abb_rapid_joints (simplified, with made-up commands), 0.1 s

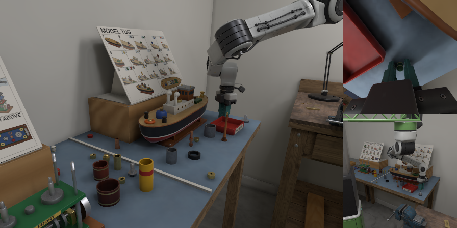R joints -97 75 121 112 -62 -68 -130, 580 199 17, 1 0 -100, 97 25 1, 21. Torso joints 553. Base. Camera -341 766 376, 90 -29 -32, -30 -95 3
MoveAbsJ [-96.6,74.9,121.4,112.1,-62.2,-68.2,-129.9], v10, fine, tool0;
g_MoveTo 21.0;
Set_torso [552.9];
Set_base [0.0,0.0,0.0];

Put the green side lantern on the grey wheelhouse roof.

g_MoveTo 14.0;
Set_base [-0.1,0.0,0.0];
